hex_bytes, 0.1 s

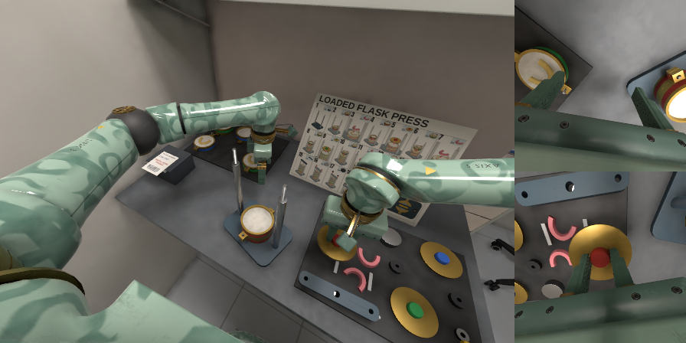R 195 440 204, 0 100 -1, -93 1 37, 29. L 15 440 444, -1 100 1, -4 1 -100, 101. Base. Camera 537, 0 72 70, 100 0 0

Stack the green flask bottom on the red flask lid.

800800800800800800FFB8008008008008008001538398237F2
